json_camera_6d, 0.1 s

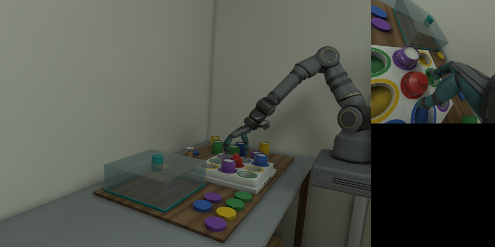R 208 116 1152, -3 98 18, -100 -4 3, 64, tips 13 -1 105, 18 76 106, 3 76 106. Base. Camera 420, 4 -98 -18
{"arm": {"position": [0.208, 0.116, 1.152], "rotation": [-0.039, 0.178, -0.983, -0.999, -0.040, 0.032], "gripper": 0.064, "thumb": [0.013, -0.001, 0.105], "index": [0.018, 0.076, 0.106], "middle": [0.003, 0.076, 0.106]}, "base": [0.000, 0.000, 0.000]}

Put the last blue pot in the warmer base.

{"arm": {"position": [0.226, 0.100, 1.220], "rotation": [-0.038, 0.177, -0.983, -0.999, -0.040, 0.031], "gripper": 0.067, "thumb": [0.012, -0.001, 0.105], "index": [0.018, 0.079, 0.106], "middle": [0.003, 0.079, 0.106]}, "base": [0.000, 0.000, 0.000]}
